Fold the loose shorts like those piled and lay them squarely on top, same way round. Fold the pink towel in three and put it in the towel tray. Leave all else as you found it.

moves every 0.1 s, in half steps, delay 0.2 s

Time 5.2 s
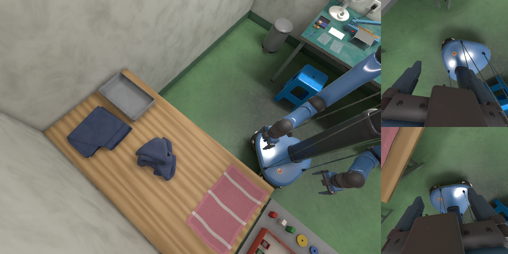C569 R630760330500600500489500599094e695719373 L704763269500600500489500599094e771729304

hold
E490502
E465506
E433512
E408516
E402518
E417515
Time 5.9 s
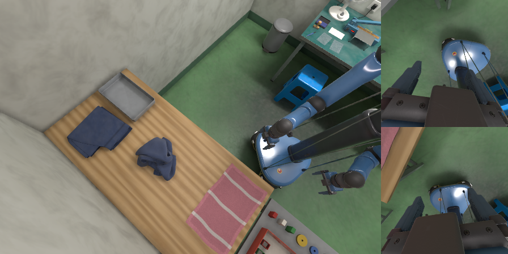C569 R630760330500600500489500599094e695719373 L704763269500600500489500599094e771729304

E448509
hold
hold
hold
hold
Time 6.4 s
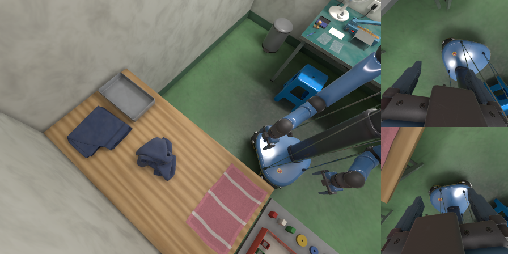C569 R630760330500600500489500599094e695719373 L704763269500600500489500599094e771729304

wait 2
R518496540500494504500 L488494497500506504500
R534494578499488508500 L479490494499512508500
R542494595499486510500 L474486495499514510500
R542492595499486512500 L474486495497514512500
R542492595501486510500 L475488493497514512500
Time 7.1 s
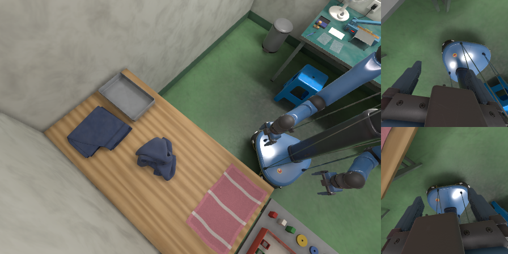C569 R633759338497600500484500599094e701724378 L701762268497600500493500600094e770730303

R540492593501486510500 L475488491499514510500
R538492593501486510500 L473488491499514510500
R538494593501486510500 L473488493499514510500
R540494593501486510500 L474488495499514510500
R542492593501486510500 L475488493499514512500
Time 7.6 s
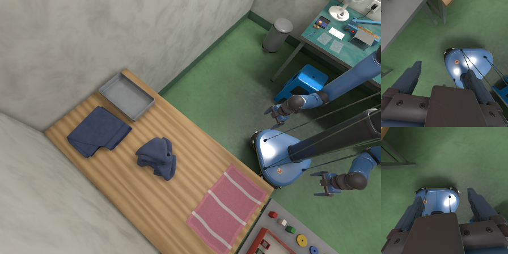C569 R643757361487599497472499596094e720731392 L695759266488599499505502600094e767730302

R540492593501486510500 L475488493497514512500
R540492591501486510500 L475488493497514510500
R540492591501486510500 L475488493499514510500
R538492591501488510500 L475488493499514510500
R538492591501488510500 L473486493499514510500
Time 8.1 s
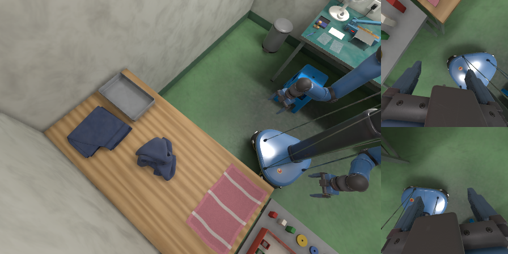C569 R655755389477597494459496591094e740733399 L687756265477597500520505598094e763731301

R537492585501488508500 L475488493499512510500
R522496553500492504500 L486492496499508506500
hold
R500500502502500500500 L498500500
hold
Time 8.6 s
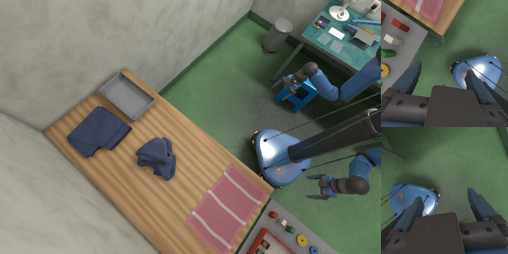C569 R664752411470595491449492586094e750732394 L681753263469595502531508595094e760732299

R500500500500500500500
B502498501
B504496503
B507492505
B510489507
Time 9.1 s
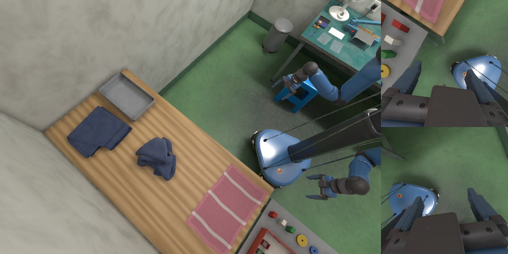C569 R664752411470595491449492586094e750732394 L681753263469595502531508595094e759732299

B514486510
B517483512
B520480513
B522478515
B525476517
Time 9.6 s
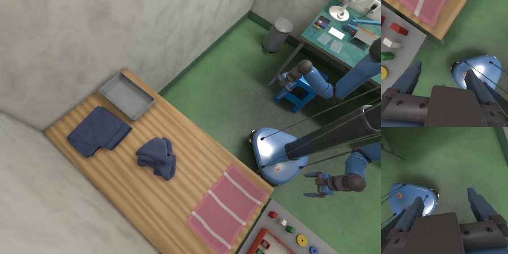C569 R655752414470595490447492584094e741732399 L676753266469595501528508596094e754732305

B527473519
B530470521
B532468523
B534466524
B536464525
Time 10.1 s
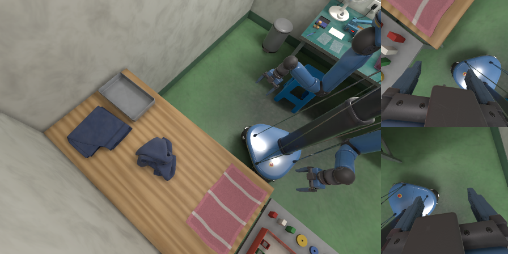C569 R635752418471595488441492580094e722732410 L666753272469595499521508597094e741732317

B539462526
B540460528
B542459529
B543458530
B544457530
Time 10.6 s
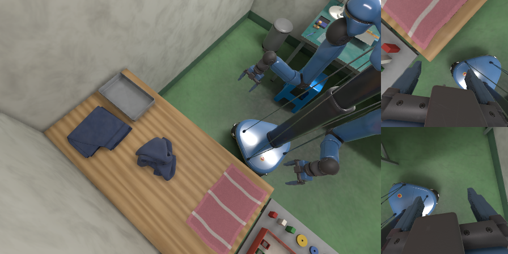C569 R609752423472595486434492575094e693732423 L653753280469595496513508599094e721732332

B545456531
B546455531
B546454532
B546454532
B547454533
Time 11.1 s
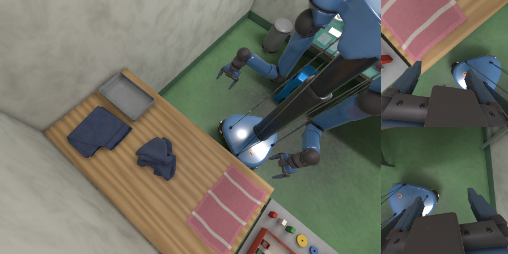C569 R574753425474595483426492567094e657732435 L634753288470595493501508600094e696732348

B547454532
B547455532
B546456531
B545456531
B544457530
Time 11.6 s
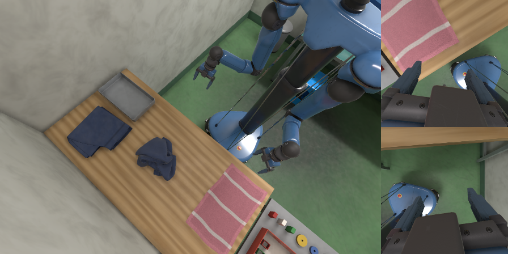C569 R533753422477595479418492556094e618732443 L611753295471595489487508599094e667732361

B543458530
B541459529
B539460528
B538462526
B537464525
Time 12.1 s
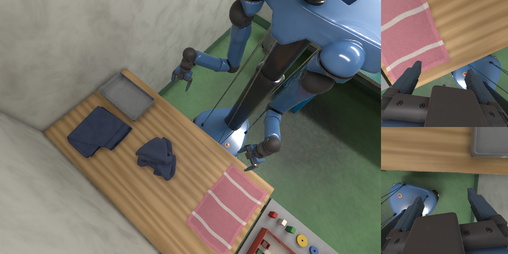C569 R502753415479595477412492547094e581732446 L593753297473595486477508597094e639732370

B534466524
B532469522
B530471520
B527473519
B524475518
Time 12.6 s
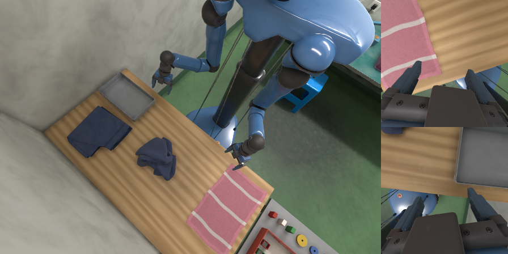C569 R471753406482595475408492537094e550732445 L574753298475595483467508594094e615732375

B522478516
B519480513
B516483511
B513487509
B510490507
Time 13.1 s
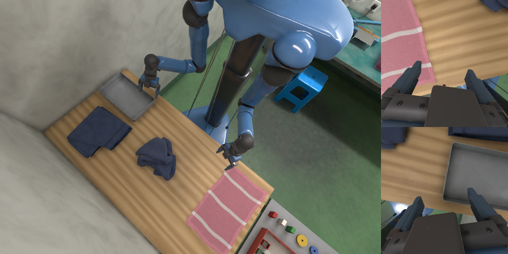C569 R453753399483595474405492531094e529732442 L563753298476595481461508592094e599732377

B507492505
B504495503
hold
hold
hold
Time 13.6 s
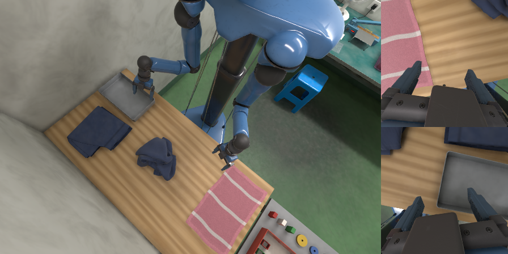C569 R446753396484595473405492529094e521732441 L559753297476595481459508591094e593732378

hold
hold
hold
R510514472499508498494 L468514509501488502494
R522530443499516498488 L436528518500478503488
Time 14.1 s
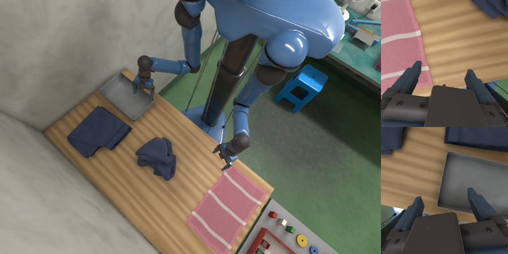C569 R447753396484595473405492529094e522732441 L559753297476595481459508591094e593732378

R527534434497518500500 L426534522500474503500
R527534434496518498482 L428534524501474504482
R527534434496518498500 L426534522501474504500
R526534432496518498493 L425536520501474504494
R526534432496518498500 L426534522501474504500
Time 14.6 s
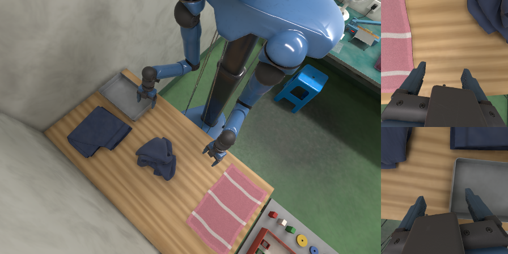C569 R452760383482595474409494541077e520732446 L544759302478595477443507582076e598732378

R527534434496518498494 L425534523501472504494
R527534434496518498500 L426534522501474504500
R527534434496518498494 L426534522501474504494
R527532434496518498500 L426534522501474504500
R526534435495516497494 L426532522501474504494
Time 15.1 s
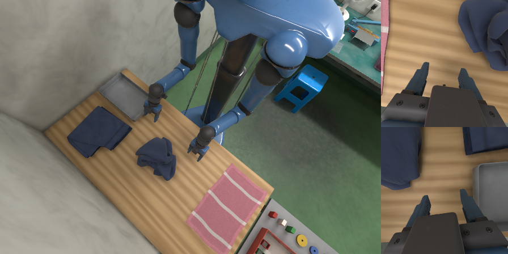C569 R458768366479594475417496555064e514732445 L526768307481594473425504566064e597733370

R526534435495516497500 L428532521501474504500
R524530439497516497500 L433530521501476504500
R515518463499510498500 L459518514501486504500
L486506505
R503498500
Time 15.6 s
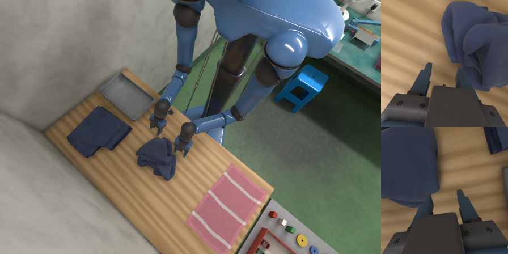C569 R466778348476594475427499568052e508733435 L506778313486594469411501546052e585733363

hold
L503498500500500500500
hold
R493512495500500500497 L498512494500500500497
R487532485 L492532485500500500497
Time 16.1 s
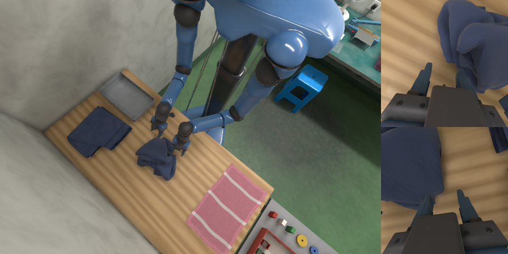C569 R467779345476594476429500570052e507733434 L502779314485594469409500542052e584733362

R486544481 L491544481
R488544484 L491542484
R492538488 L495538488500500500496
R495532494 L496534493
R497528497 L497530497
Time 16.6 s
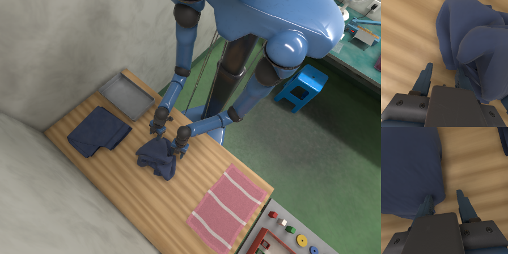C569 R464788341476594476429500570049e506733431 L501787311486594469409500542049e582733361

R499526498 L499526498
R499520498 L499518498
hold
hold
hold
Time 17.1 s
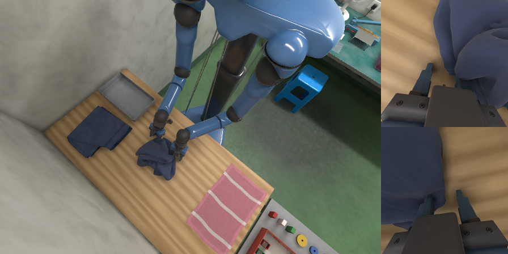C569 R464794340476594475429500570049e505733429 L500794310486594469409500542048e581733360

hold
hold
R498518501 L499514498
R498522501 L499518498
R498524501
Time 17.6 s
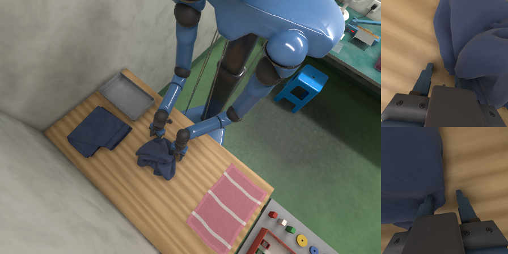C569 R464794340476594474429501570049e505733429 L500794310485594468409500542048e581733360

hold
hold
hold
hold
hold
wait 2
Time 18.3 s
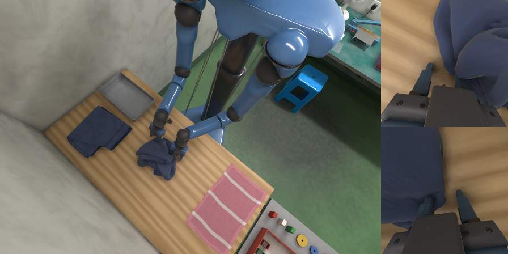C569 R464794340476593473429502570049e505733429 L500794310485594468409500542048e581733360

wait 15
R498514501 L499512498
R498506501506502500493 L499506498502500499494
R498504501 L499504498
hold
hold
hold
hold
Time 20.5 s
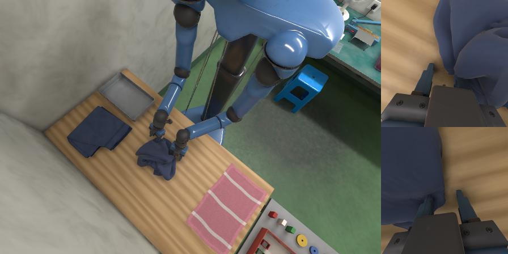C569 R463794340476594475429501571049e505733429 L500794310486594469409500542042e581733360

R498506501501500502494 L499504498500500500494
hold
R500506503
R500506503503500500494 L500504500500500500494
hold
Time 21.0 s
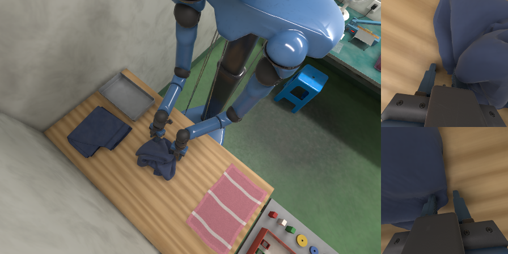C569 R464794340476594475429501571036e505733429 L500794310486594469409500542036e581733360

hold
R500506503500498500494 L497504500500500500494
hold
hold
hold
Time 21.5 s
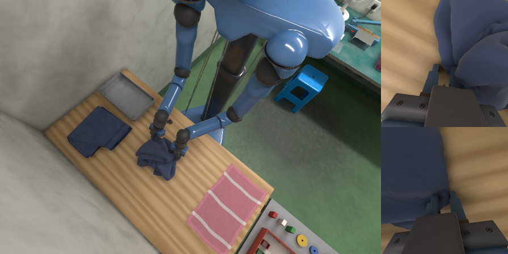C569 R464794340476594475429501570024e505733429 L500794310485594469409500542025e581733360

R498506501503500500492 L500504500500500500494
hold
hold
hold
R497506503501500502494 L497504500502500499493
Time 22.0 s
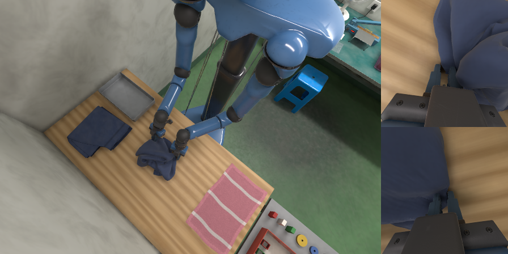C569 R464794340476594475429501570017e505733429 L500794310485594469409500542018e581733361

hold
hold
hold
R500506503502502499496 L499504498500500500496
hold
L502504499
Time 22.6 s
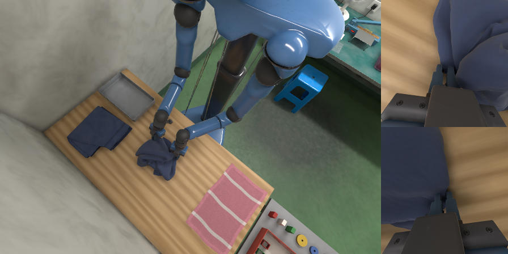C569 R464794340476594475429500570011e505733429 L500794310486594469409500542011e581733360

hold
L502504499500500500495
hold
hold
hold
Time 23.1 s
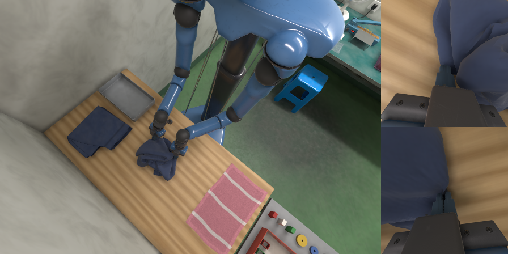C569 R463794340476594475429501571006e505733429 L500794310486594469409500542000e581733360

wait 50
R498484501 L505490503500500500510
R497464503 L511478506500500500513
R496452501500500500495 L512472508
R495448504 L514472509500500500520
R494446505 L512474508
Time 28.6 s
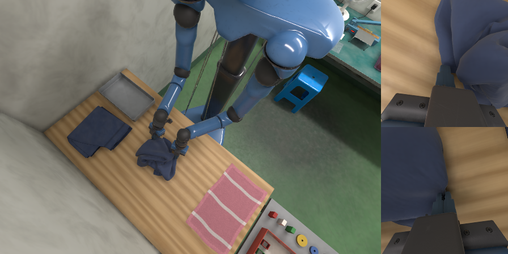C569 R463790340476594476429500571005e505733429 L501792310485594469409500542000e582733361

R493446504 L510478505500498500513
R490446501498500504500 L510482502500496500500
R487444498494500508500 L508484501500494500507
R484444500492500509500 L510484499500492500500
R480442502491500508500 L508484501500492500507
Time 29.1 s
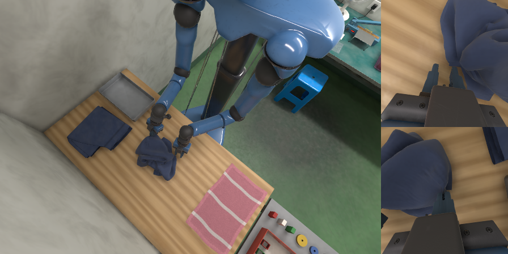C569 R461775341475594475429500571003e505733429 L504786312486594469409500541026e586733362

R477440501491500508500 L508486501499492498500
R475440498491500508500 L510486499499492498506
R472440498494500508500 L509488498500492500500
R469438498494500508500 L509490498500492500507
R466436498492500509500 L509490495500494500500
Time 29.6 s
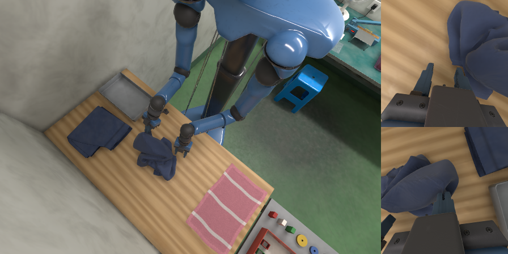C569 R456759341468589467429501571003e505733429 L507781312488594468406500534046e586733363

R463434498491500508500 L509492495500494500507
R462434499491500508500 L509494495500492500500
R465438499492500509500 L507496496500492500500
R477462501
R492486499 L502498499
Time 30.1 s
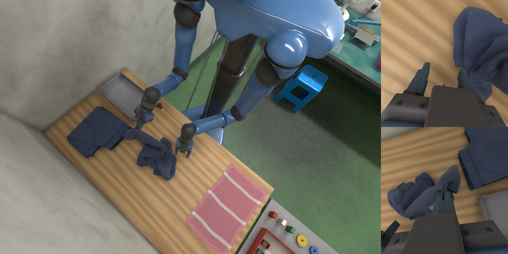C569 R446741341462584461429500570003e502732424 L509779311491594467404500528060e587733363

R499498498
hold
hold
hold
hold
hold
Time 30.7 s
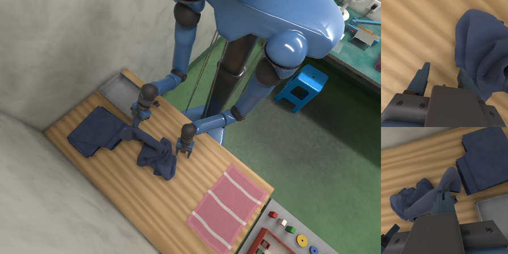C569 R443737340460582460429500570003e500732422 L509779310491594467403500526060e587733363

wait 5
R505476488493496504500 L508494493498506501503
R509452474487492509500 L515488487494514502504
R512444468486490512500 L518486484494516502500
R512444468486490512500 L518488484494516502506
R511442470485490510500 L514488483493516504500
R509442471485490510500 L512488484494516502500
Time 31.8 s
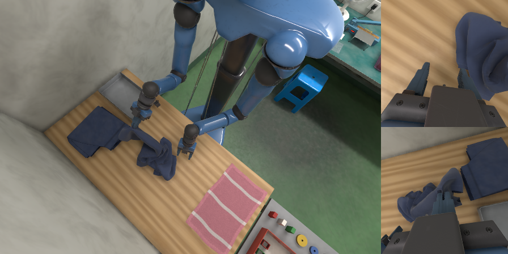C569 R445729336457577452426501567003e500732421 L512777308487593465406500534064e590733365

R509442471485490510500 L512488484494516502500
R509440471485490510500 L514488485494516502504
R509440474485490510500 L514488485494516502500
R509440474484490512500 L514486485493516504503
R509438474484490512500 L512488487493516504500
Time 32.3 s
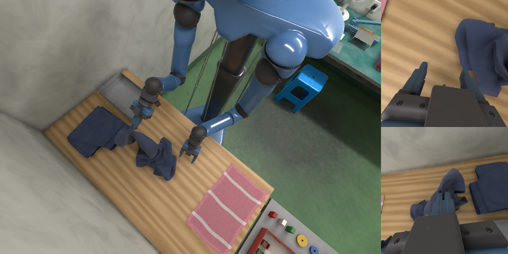C569 R447713328456565438420502560003e498731416 L516774304479590463412499548070e595733368

R507438475485490510500 L509488486494516502500
R506436476486490512500 L509488486494516502500
R506436476486490512500 L509488486494516505500
R507436478485492508500 L508488488494518508500
R507434478484492506500 L506488489495522510500
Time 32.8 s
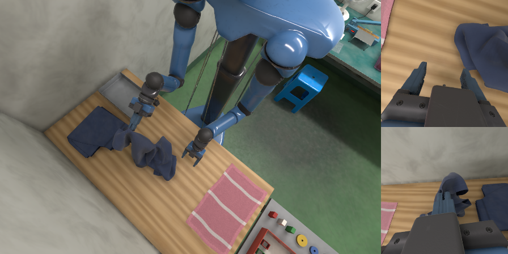C569 R449696321456551426414500552003e496729409 L519770300470587461421500561073e598732371

R506434479484492506500 L506486489494524511500
R504434480485492508500 L506486489494524511500
R504432480485492508500 L505488490495524512500
R506432479484492506500 L502488490495524512500
R506432479486494505500 L504488489494524511500
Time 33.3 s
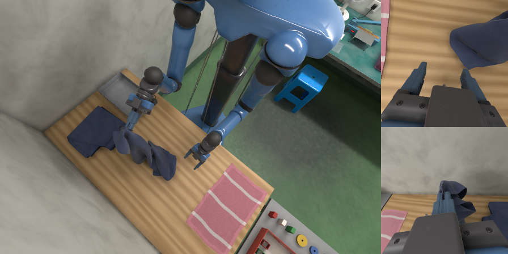C569 R451679315459538417411501545003e492725401 L521767296455582465435497576073e599732376

R505430482486494505500 L505486490494524511500
R505428482484492506500 L503486492495524512500
R504430483485492508500 L502488490495524512500
R504428483485492508500 L502488490494522511500
R504428483484492506500 L503486492494522511500
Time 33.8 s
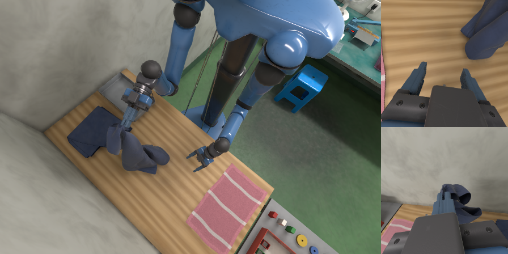C569 R452660309463524410408502539003e487719391 L521763294439574473455495589073e597732378

R504428483484492506500 L502488493494524511500
R505426485484492506500 L502488493495524512500
R504424486484492506500 L502488493495524512500
R504426486484492506500 L502486493494524511500
R502426487487492506500 L500488494494524511500
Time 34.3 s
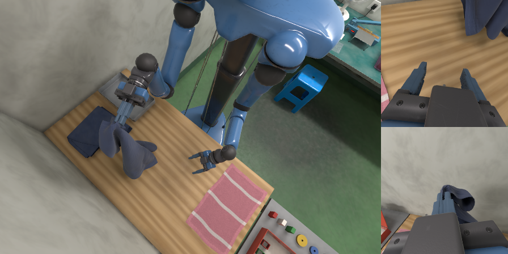C569 R453640304469509406405501532003e482711381 L522760291426565484476496597073e593732375

R501430489487494506500 L500488494494522511500
R500454494490496504500 L500492497498514507500
R502484499
L501500502500500500500
hold
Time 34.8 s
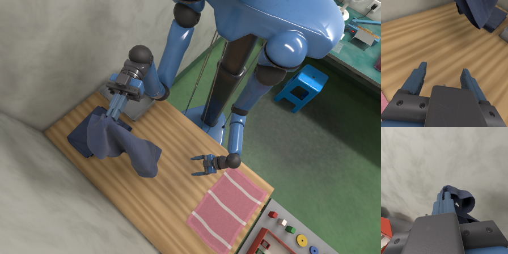C569 R454623301474497403403500526003e477702374 L522757289418557497496500600073e590733368

hold
L500498500
hold
R503498500
hold
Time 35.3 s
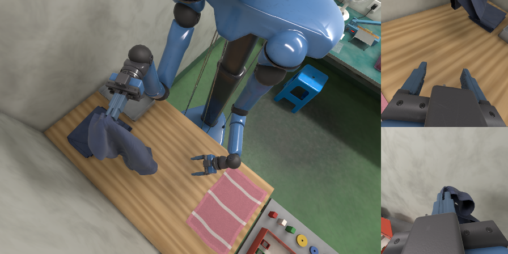C569 R454623301474497403403500526003e477702374 L522757290418557497496500600073e590733368

hold
hold
hold
hold
hold
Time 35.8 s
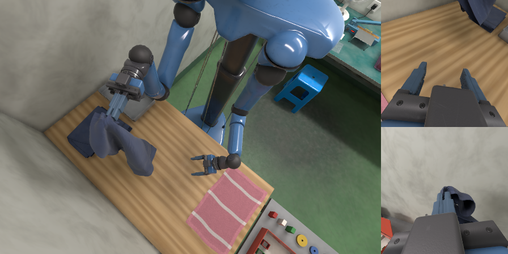C569 R454623301474497403403500526003e477702374 L522757289418557497496500600073e590733368

hold
hold
hold
hold
hold
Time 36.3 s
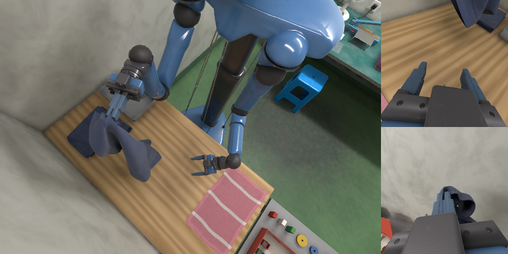C569 R454623301474497403403500526003e477702374 L522757289418557497496500600073e590733368

hold
hold
hold
hold
hold
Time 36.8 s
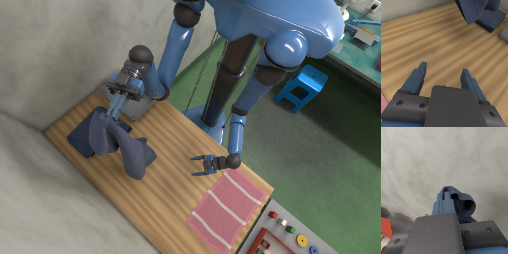C569 R454623301474497403403500526003e477702374 L522757289418557497496500600073e590733368

hold
hold
hold
hold
hold
